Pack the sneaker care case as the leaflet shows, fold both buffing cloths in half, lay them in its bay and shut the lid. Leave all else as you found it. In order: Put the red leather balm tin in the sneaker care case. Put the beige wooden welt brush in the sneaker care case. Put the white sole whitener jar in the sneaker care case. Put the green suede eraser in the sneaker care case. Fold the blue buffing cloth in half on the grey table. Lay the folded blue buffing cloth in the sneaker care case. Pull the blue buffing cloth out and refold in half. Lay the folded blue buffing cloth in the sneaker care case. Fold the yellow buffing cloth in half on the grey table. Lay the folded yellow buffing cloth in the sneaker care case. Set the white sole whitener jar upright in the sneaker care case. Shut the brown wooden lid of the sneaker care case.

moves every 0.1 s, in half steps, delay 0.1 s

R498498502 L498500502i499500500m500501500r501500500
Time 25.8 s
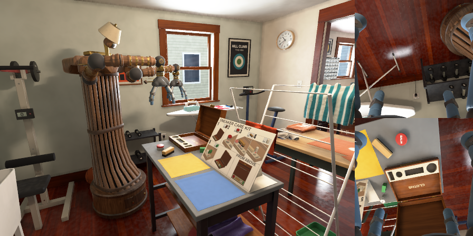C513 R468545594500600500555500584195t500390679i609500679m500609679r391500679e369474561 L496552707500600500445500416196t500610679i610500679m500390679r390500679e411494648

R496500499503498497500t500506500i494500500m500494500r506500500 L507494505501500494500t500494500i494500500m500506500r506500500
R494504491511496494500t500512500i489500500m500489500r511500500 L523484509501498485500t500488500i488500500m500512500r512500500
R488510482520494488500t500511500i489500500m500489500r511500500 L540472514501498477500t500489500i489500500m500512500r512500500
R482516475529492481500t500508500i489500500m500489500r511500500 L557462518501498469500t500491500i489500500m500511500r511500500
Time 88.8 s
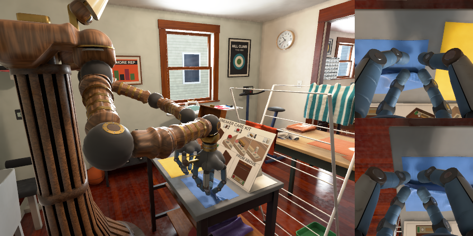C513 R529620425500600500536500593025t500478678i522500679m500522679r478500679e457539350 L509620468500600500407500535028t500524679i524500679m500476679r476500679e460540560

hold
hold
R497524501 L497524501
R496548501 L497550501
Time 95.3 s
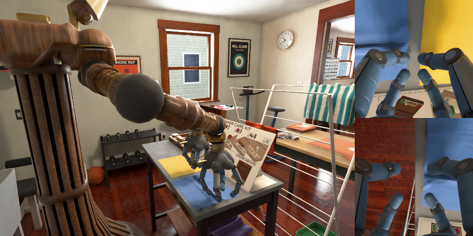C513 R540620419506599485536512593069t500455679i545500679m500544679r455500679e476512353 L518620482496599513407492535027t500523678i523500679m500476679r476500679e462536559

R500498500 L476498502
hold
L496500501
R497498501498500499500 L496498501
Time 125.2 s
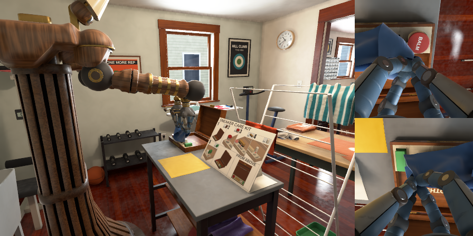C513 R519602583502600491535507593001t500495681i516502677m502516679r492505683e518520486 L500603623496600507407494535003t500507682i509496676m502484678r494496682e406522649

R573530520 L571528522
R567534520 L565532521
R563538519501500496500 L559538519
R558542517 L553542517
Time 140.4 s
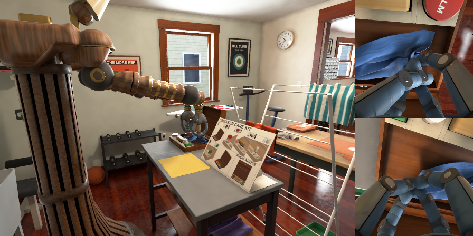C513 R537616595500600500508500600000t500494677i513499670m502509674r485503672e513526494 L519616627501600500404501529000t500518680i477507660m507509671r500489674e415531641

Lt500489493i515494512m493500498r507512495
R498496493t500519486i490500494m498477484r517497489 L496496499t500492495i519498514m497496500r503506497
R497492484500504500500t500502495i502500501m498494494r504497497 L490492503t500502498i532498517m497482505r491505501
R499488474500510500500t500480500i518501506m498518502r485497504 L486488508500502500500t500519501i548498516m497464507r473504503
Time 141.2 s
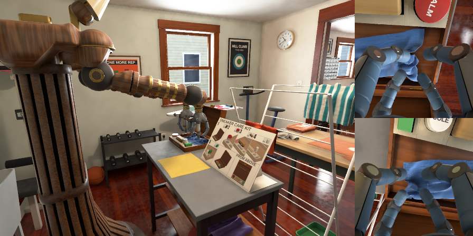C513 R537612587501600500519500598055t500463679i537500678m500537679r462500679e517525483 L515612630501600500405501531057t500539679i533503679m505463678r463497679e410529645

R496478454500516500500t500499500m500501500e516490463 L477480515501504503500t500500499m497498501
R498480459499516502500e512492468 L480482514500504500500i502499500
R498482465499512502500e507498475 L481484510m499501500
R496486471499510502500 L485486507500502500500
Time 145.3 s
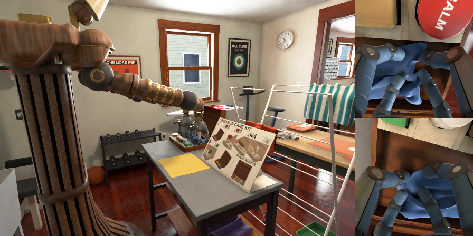C513 R537630592501600500511500599026t500477679i535500679m500523680r468500679e510533494 L515630628501600500405501530044t500526679i535500679m499462678r479500679e412538640

Rt500506500m500493499 Lt500494500r506500500
Rt500506500m500498499 Lt500495500r506500500
Rt500506500 Lt500495500r506500500
Rt500506500 Lt500494500i499500500r507500500
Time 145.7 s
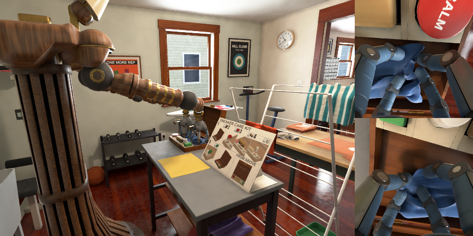C513 R537630592500600500511500599017t500484679i535500679m499520680r467500679e510533494 L515630628501600500405501530038t500519679i536500679m500462679r484500680e412538640

Rt500506499 Lt500495500r507500499
Rt500504497i495500498m500494497r505499498 Lt500494500r508500499
Rt500508495i487500496m500486494r512499496 Lt500494499r509500500
Rt500511493i481500492m500481490r518499492 Lt500494499r509500500
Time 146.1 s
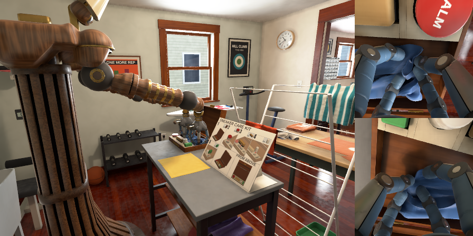C513 R537630592500600500511500599009t500489678i533500678m500518678r469500678e510533494 L515630629501600500405500530032t500513679i535500679m500462679r489500681e413538640

Rr516500493 Lt500494499r509500499
Rm501488493 Lt500493499
Ri497500499r505499498 Lt500492498
Lt500490499
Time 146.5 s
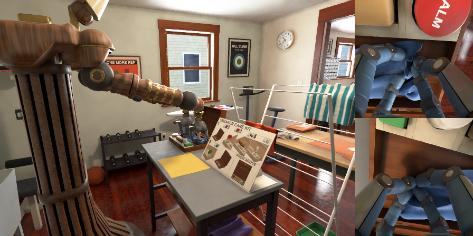C513 R537630592500600500511500599000t500492676i517500671m499512676r482501673e510534494 L515629629500600501405500530030t500511681i535500679m500462679r493498683e413538640

Lt500490498i496500499m500503499r508502497
Rt500508496m501487493 Lt500488493i488500496m500511497r516502492
Rr505499498 Lt500484489i481500493m500518494r524504487
Lt500483488i483500492m500517493r526505485
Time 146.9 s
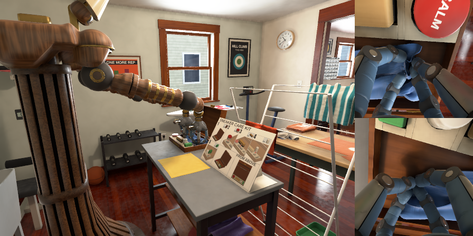C513 R537630592500600500511500599000t500492677i517500672m499512676r482501673e510534494 L515630629500600501405500530018t500507681i525499676m500470676r494495682e413538640

Rt500509495 Lt500494499i503501503m500498502r504505498
Ri498500500r506499497 Li506500506m499493504
R499500497m501486492 L499506491i505500505
Li498500502
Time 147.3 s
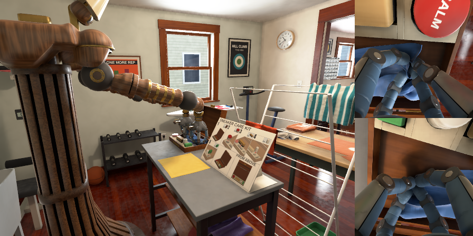C513 R537630592500600500511500599000t500492677i516500672m499512676r482501674e510533494 L515629629500600501405500530019t500507682i525500678m500469678r493494682e413538640

R498500499i498500499 L500508494i495500500
Li495500500m500499500
R498500499 Li494500500r504506499
Li494500500
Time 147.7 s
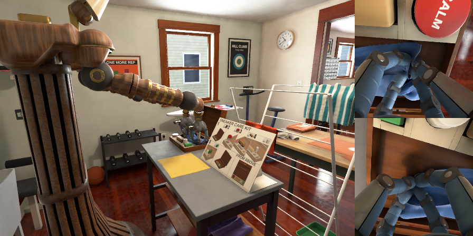C513 R537630592500600500511500599000t500492677i516500672m499511677r482501674e510534494 L515629629500600501405500530021t500507683i520500679m500467679r493494682e413538640

L498508493i494500499
Li493500499
R498500499 Li496501498m500501500r504506498
Lt500489494i490501494m500508497r512506494
R498500499 L498508495t500484492i483501490m500514494r520506490
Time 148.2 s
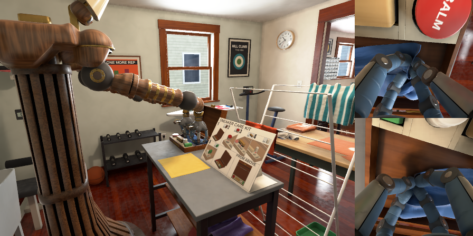C513 R537630592500600500511500599000t500492677i516500672m499511677r482501674e510534494 L515629628500600501405500530021t500507682i518499681m500467679r493494682e413538640

L500508494t500481490i479501488m500518492r524507487
R498500499 Li479502488
Lm499512494
hold
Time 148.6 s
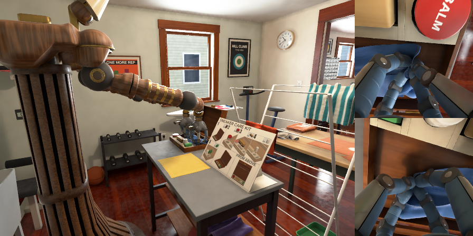C513 R537630593500600500511500599000t500492677i516500672m499511677r482501674e510534495 L515630628500600501405500530012t500505681i517497680m501473676r495492681e413538640

R498500499
hold
L498506493
hold
R498500499
hold
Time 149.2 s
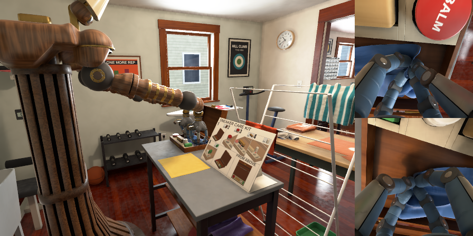C513 R537630593500600500511500599000t500492677i516500672m499511677r482501674e510534495 L516630628500600501405500530012t500505681i517497680m501473677r495492681e413538640

L498508495
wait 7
L497506497
R500496500 L497502497
R500490500 L499496496e515492495
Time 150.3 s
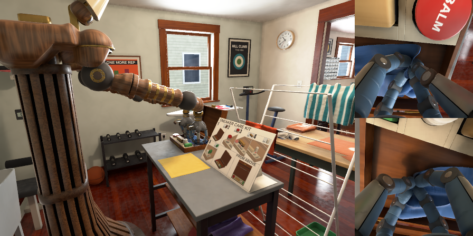C513 R537630593500600500511500599000t500492677i516500672m499511677r482501674e510534495 L516630628501600500405500530012t500505681i517497680m501473677r495492681e413538640

R500482500 L499486496
R500472500 L501474496
R502460501 L503460497
R502450501 L505450498
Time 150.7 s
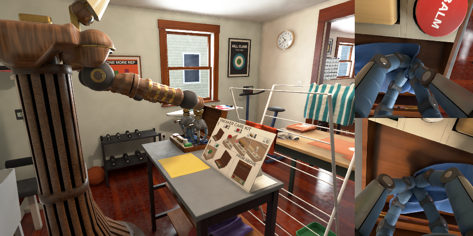C513 R537626594500600500511500599000t500492677i516500672m499511677r482501674e510532495 L516626627500600500405500530012t500505681i517497680m501473676r495492681e413536640

R504448499e504472506 L505448498
R504456499 L503454499
R503466499 L503468499
R501480498 L501480498
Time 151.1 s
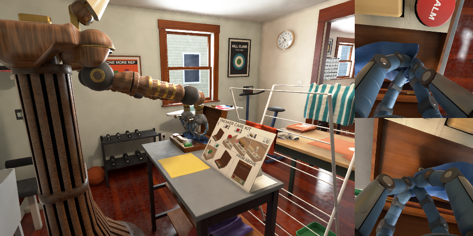C513 R538616595500600500511500599000t500492677i516500672m499511677r482501674e512526494 L517616628500600500405500530012t500505681i517497680m501473676r495492681e414532642

R501490498 L501490498
R499496497
hold
hold
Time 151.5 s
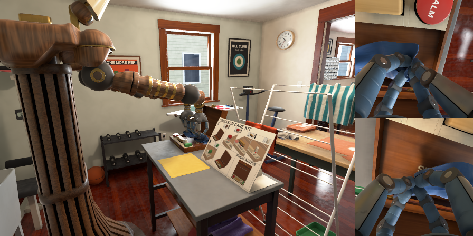C513 R538614595500600500511500599000t500492677i516500672m499511677r482501674e513525494 L518615628500600500405500530012t500505681i517497680m501473676r495492681e414530642

hold
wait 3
R498476493 L498476495
R497450490 L496454492e509474503
R498430489 L496436492
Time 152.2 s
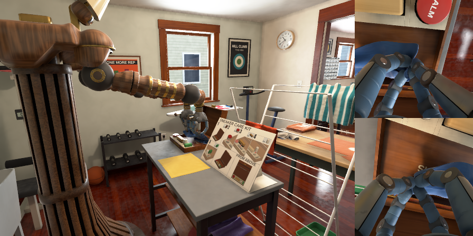C513 R538609594500600500511500599000t500492677i516500672m499511677r482501674e514523492 L517610627500600500405500530012t500505681i517497680m501473676r495492681e414528643

R492426486500502500500e512464491 L495428490
R488424485500508500500e512462490 L493426489499502502500
R485424484500512500500e511466487 L491426488499504502500
R476426483499516502500e509470486 L490428488500506500500
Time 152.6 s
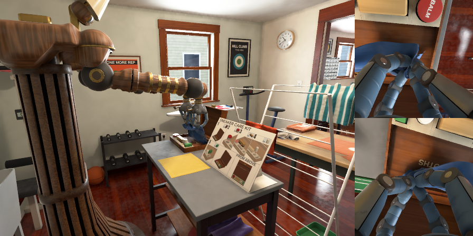C513 R536593591501600501517499599000t500492677i516500672m499511677r482501674e518515488 L516594625500600500405500532012t500505681i517497680m501473676r495492681e413520646

R470430478499520502500e510474484 L488428487500506500500
R466434477499522502500e509476482 L484430486499506502500
R466440477499524502500 L484432486499508502500
R471452481499520502500 L486448486500508500500
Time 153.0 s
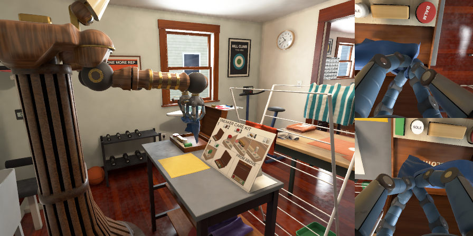C513 R530580588500600500530499595000t500492677i516500672m500511677r482501674e520510483 L514581623500600500407500536012t500505681i517497680m501473676r495492681e412514648

R480466484499514502500 L489462490500506500500
R491482490 L493480495
R497494497500502500500r506499497
hold
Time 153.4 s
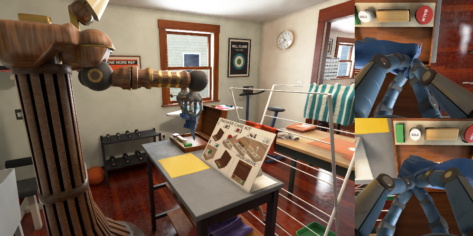C513 R527574585500600500539500592000t500492677i516500672m500511677r482501674e521507480 L512574622500600500408500539012t500505681i517497680m501473676r495492681e411511649

hold
hold
hold
hold
